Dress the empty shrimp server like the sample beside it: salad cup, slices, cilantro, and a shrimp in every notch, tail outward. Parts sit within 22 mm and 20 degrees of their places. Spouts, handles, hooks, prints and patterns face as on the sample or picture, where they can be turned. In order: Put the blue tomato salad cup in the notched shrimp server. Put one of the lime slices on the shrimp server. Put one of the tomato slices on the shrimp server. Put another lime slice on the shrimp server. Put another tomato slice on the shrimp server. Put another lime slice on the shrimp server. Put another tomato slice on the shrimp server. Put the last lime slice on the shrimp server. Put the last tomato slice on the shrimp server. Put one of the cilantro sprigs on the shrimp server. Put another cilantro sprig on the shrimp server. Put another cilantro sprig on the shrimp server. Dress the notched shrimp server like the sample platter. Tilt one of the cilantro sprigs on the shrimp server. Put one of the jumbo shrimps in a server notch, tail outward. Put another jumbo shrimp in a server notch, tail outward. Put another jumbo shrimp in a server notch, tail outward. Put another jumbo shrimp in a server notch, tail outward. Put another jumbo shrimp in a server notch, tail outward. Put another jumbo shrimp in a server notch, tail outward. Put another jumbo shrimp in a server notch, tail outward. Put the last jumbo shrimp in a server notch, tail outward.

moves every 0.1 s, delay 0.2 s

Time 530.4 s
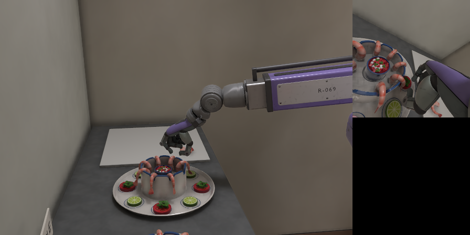C518 R498613497500600500409500541007t518529604i518566605m507537586r491531578l482532570e550559485

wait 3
R503494506499503500500t500498500i500502500
R504490514499507500500
R506493523500517500500
R507501529500527500500
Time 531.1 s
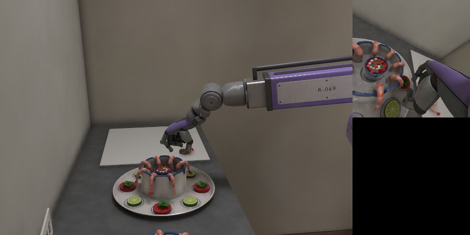C518 R498611500500600500412500547009t518528604i518567605m507537586r491531578l482532570e550558486

R508506531500534500500
R508508530500537499500
R507509528501538499500
R507509526501538499500
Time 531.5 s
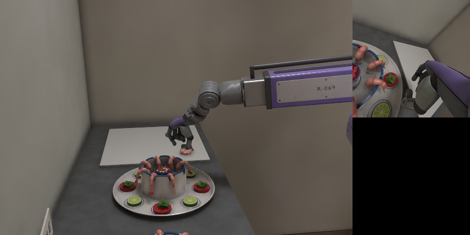C518 R501613512500600499441501581010t518527604i518568605m507537586r491531578l482532570e547559488

R507509526501538500500
R507509526501537500500
R506510526501537499500
R506510526500535499500
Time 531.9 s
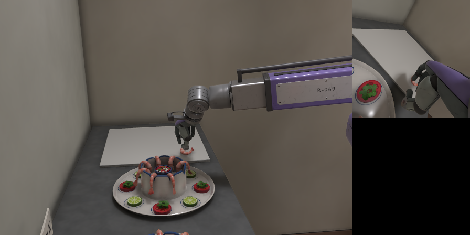C518 R504617522499600500487500599010t518527604i518568605m507537586r491531578l482532570e537562490

R506510525500532499500
R507510523500526500500
R505509519501519500500
R504508514501514499500
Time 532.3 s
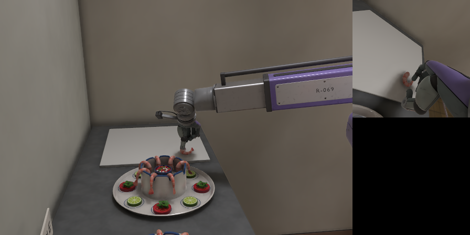C518 R505621530500600499524501597010t518527604i518568605m507537586r491531578l482532570e527566497

R502505508
hold
R502499501500500500500
hold
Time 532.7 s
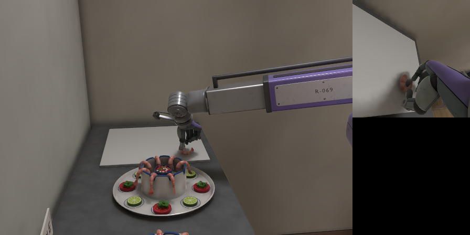C518 R506623534500600500536500593010t518527604i518568605m507537586r491531578l482532570e524568501

R501499500
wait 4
R501506501
R501512501
R500516501
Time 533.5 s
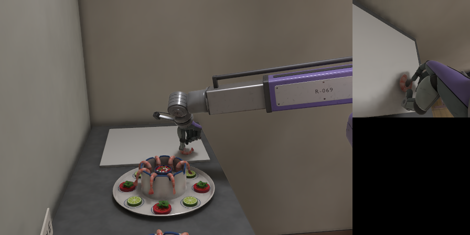C518 R506623534500600500536500593010t518527604i518568605m507537586r491531578l482532570e524569501

R500516500
R501513500
R501509500
R501505500
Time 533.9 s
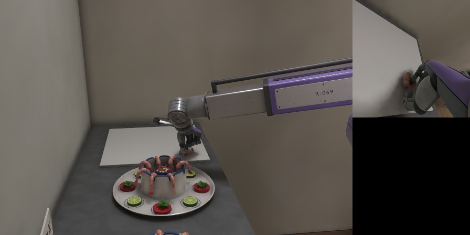C518 R506629534500600500536500593010t518527604i518568605m507537586r491531578l482532570e524574501

hold
Ri499501501
hold
hold
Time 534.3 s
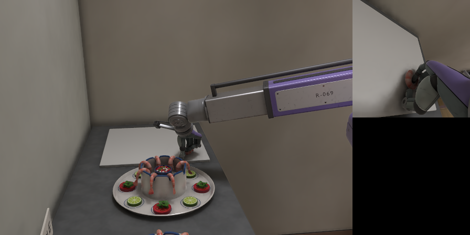C518 R506631534500600501536499593010t518527604i518567604m507537586r491531578l482532570e524575501

Rt500503500i500498501
Rt500505500i501496500
hold
Ri501496500
Rt500502500i500496500
Ri500496500
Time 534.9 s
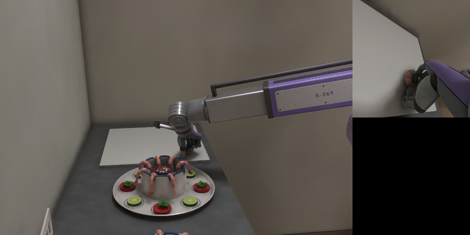C518 R506631534500600500536499593003t518532604i519563604m507537586r491531578l482532570e524575501

Ri500499500
Rt500500499i500499500m500499500r500500499
Rt500502498i500498499m500498496r500499496l501499497
Rl501499496
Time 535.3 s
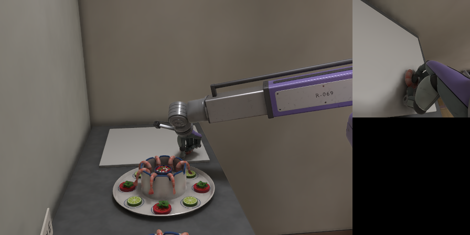C518 R506631534500600500536500593001t518533604i519561604m507536586r491531578l482532570e524575501

Rt500504499i501496499m500498496r500499496
Rm500498496r500499496l501499496
Rm500498496r500499496l501500496
Rm500499496r500499496l501500496
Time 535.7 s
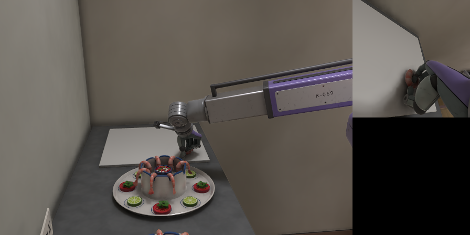C518 R506631534500600500536500593000t518534603i519560604m507534582r492530574l483531565e524575501

Ri500496498m500499496r500499496l501500497
Rm500499496r500499496l501500497
hold
R501499501m500500497r500500496
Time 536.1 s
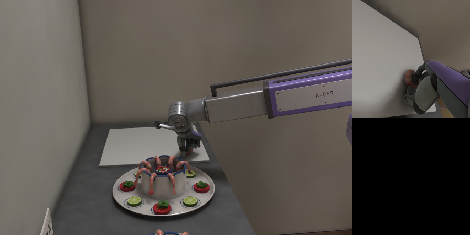C518 R506631534500600500536500593000t518535603i519560604m507532576r492529569l484531560e524575501

R501496501
R501491500t500501499m500501498
R501483497t500500499i501498499m500501500l500500502
R501475492m500501502r500501500l500500503
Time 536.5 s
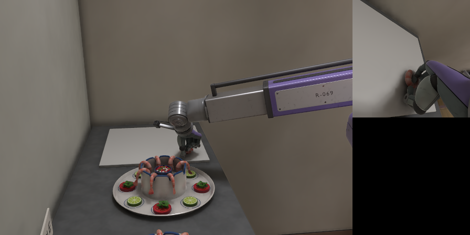C518 R506630534500600500536500593000t518535604i519560604m507533574r492529567l484531559e524574501

R500467481m500500504r500501501l500500504
R499461469500498500500t499501500i500497499
R499460458500497500500
R499463450499497500500i500497499r499500500
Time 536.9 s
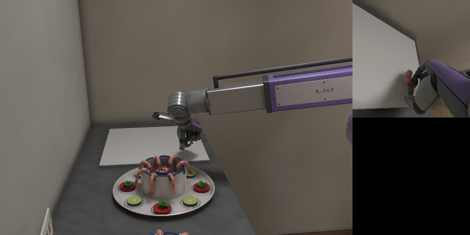C518 R506618527500600500535500594000t518535603i519559604m507533577r492530569l483531562e524564495

R499471444499497500500t500502499i500497499
R498479439499496500500t500503498r499500499
R498488437500496500500t501504498i501496498m500500499r500500498l501500500
R498493436500496500500t500504498i501495498m500500498r500500496l501500499
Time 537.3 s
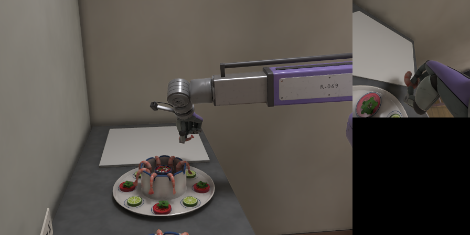C518 R505606506500600500531500595000t518535604i519559604m507533577r492530570l483531562e526554477

R499498437499497500500m500500497l501500498
R499500440499497500500m500500497r500500496
R499501449499498500500
R499502458499498500500
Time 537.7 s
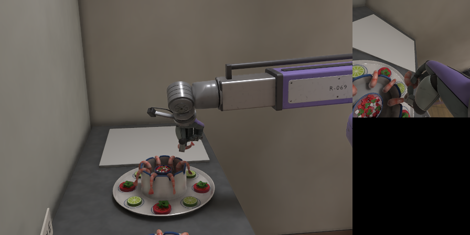C518 R505605481500600501526499596000t518535604i519558604m507533574r492530567l483530560e526553456

R499503469
R500504480
R500503490
hold
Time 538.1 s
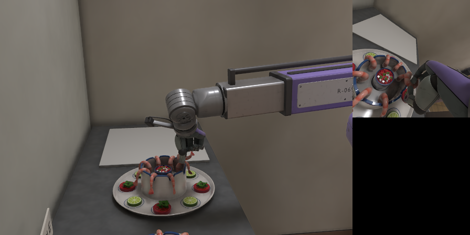C518 R504606468500600500525500597000t518536604i519558604m507533574r492530567l483530559e526554445

hold
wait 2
R501505501500497500500
R502512501500494500500
R502514501500494500500
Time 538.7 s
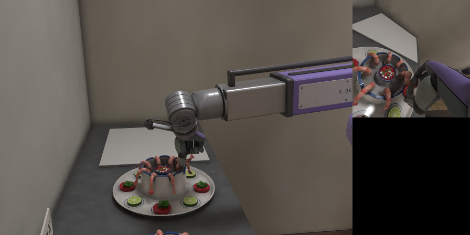C518 R504606467500600500524500597000t518536604i519558604m507533574r492530567l483530559e526555444

R501511500
R501506500
hold
R501499501
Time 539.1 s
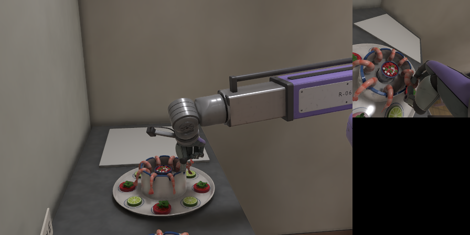C518 R504612467500600500518500598000t518536604i519558604m507533574r492530567l483530559e528559444

hold
hold
Rt500502499i500498499
Rt500499500i500499500r500500499l500500499
Ri500501500r500500499l500500499
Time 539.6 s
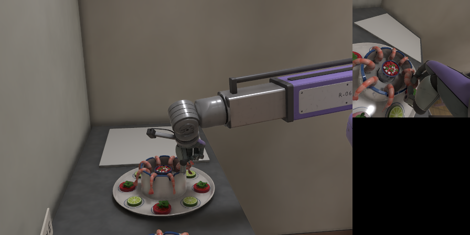C518 R504612467500600500518500598000t518536604i519558604m507533574r492530567l483530559e528559444

Rt500499500r500500501l500500501
Rt500499500i500502500r500500501l500500501
Rt500497500i499504501m500501503r500500503l500500504
Rt500494500i499507501m500501508r499500503l501500505
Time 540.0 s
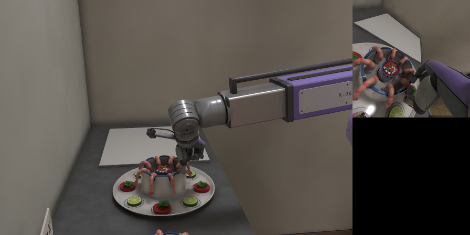C518 R504612467500600500518500598000t518534605i519559604m507533574r492530567l482530559e528559444

Rt500493500i499507501m500502506l500501508
Rt499496499i499505500m499503505r499501503
Ri499504500m499502504r500501503
Rr500501503l501502505
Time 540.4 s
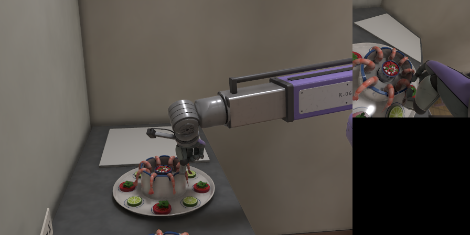C518 R504612467500600500518500598008t518528604i518566605m507535580r492530572l482531566e528559444

Rr500501503l501501502
Ri499502501m500501502r500501503l501501502
Rm500501502l500501502
hold
Ri500501501r500500501
R501499501m500500501
R501496501
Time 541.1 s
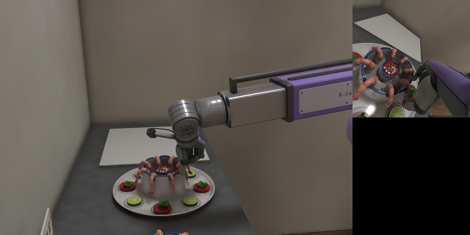C518 R504612467500600500518500598010t517528604i518568605m506537585r492532578l481532570e528559444

R502495500500502500500m500500501
R505494499500506500500m500500501
R508497498500510500500i500499499
R510500497500513500500
R510502497500513500500
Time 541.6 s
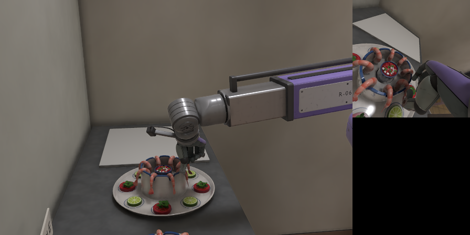C518 R505610466500600500523500597010t517528604i518569606m506537586r492532578l481532570e527557443

R509502497500511500500
R506501498499508500500
R504500500
hold
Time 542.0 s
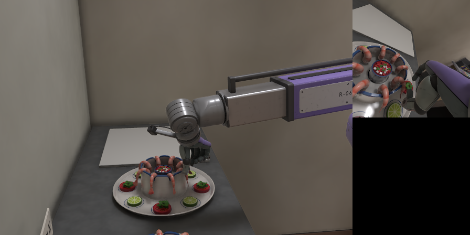C518 R509611465500600500538500592010t517528604i518568605m506537586r492532578l481532570e526558443

R501499501
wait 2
R496507501
R492515501t500503499i500497499m500499499r500499499l501500499
R492519501500499500500t501501500i500499500m500500501r500499500l501500500
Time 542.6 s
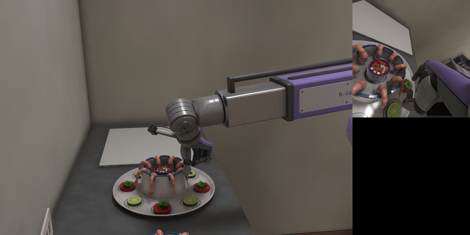C518 R509611465500600500540500591010t517528604i518568605m506537586r492532578l481532570e526559443

R496516501t500501500i500499500m500500501
R500509501t501504500i501496499m500499498r500499498l501500499
Rt500499500i500499500m500501500r499500500l500500501
Rt500503499i500496499m500500499r500500498l500500499
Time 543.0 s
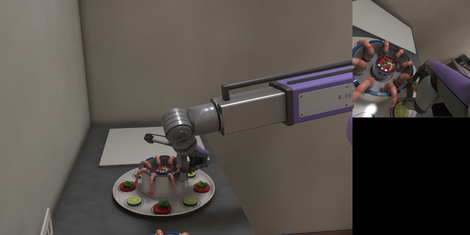C518 R506618465500600500540500592007t517529603i518567605m506536587r492531578l482532570e523564443

Rt500499501i500501501m500501501r500501501l500500501
Ri500501501m500500501
R501499501t500501501i500498500
R501499502t500504500i501495499
Rt500505500
R502499503t500504500i501495499
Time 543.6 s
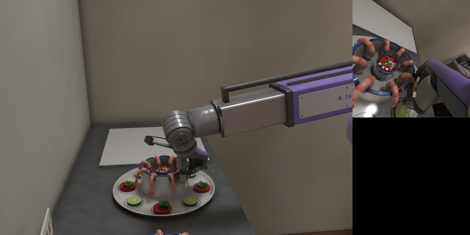C518 R506618465500600500540500592003t518532604i518563605m506536587r492532578l482532570e523564443

Ri500496499
Rt500502500i500496499
R502500501501499500500t500502500i500496499
R503500502502498499500t500499499i500499500
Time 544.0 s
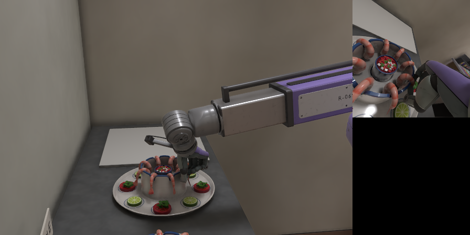C518 R506618466500600500540500592000t518535604i519558604m506536587r492532578l482532570e524564444

R504501502503497498500t500500499m500499498r500499497l501500499
R504501501504496498500t500502498i500499499m500499496r500499496l501500498
R503501501505495498500r500499496l501500497
R502501500504495499500t500502499i500498499m500499497r500499496
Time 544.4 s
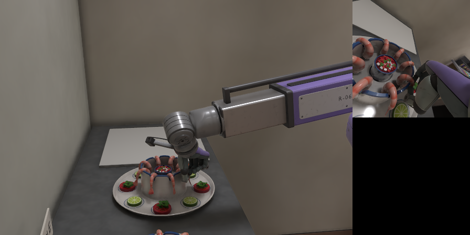C518 R507619466502600503537497593000t518535604i519557604m506536586r492531577l482532570e525566442

R501500501503496499500m500499498
Rl501500499
R501498501
hold
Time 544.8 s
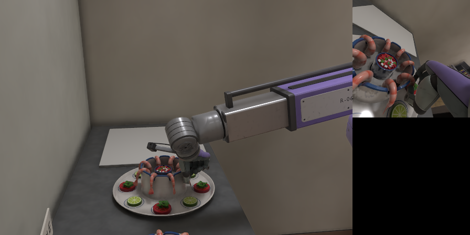C518 R508619466503600508531492595000t518537604i519557603m507535582r492530574l482532567e526567441

hold
hold
Ri500499500
Rt500500499i500500499r500500501l500500501
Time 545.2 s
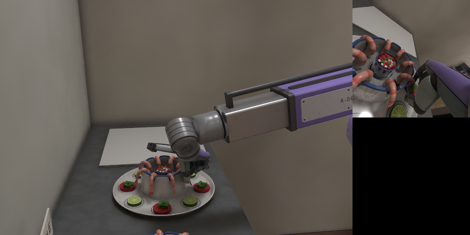C518 R508619466503600508531491595000t518537604i519557603m507535582r492530573l482532566e526567440

Rt500499500i500501500r500500501l500500501
Rr500500499l501500500
Rt500498500i500501500r500500499l500500499
Rt500498500i500502500
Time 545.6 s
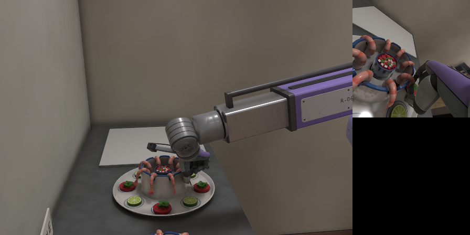C518 R508619466503600508531491595000t518536604i519558603m507535582r492530574l482531566e526567440

Rt500495500i499505501l500500501
Rt500494501i499508502m500501502r500500502l500501502
Rt500496500m500501503r499501503l500501504
hold
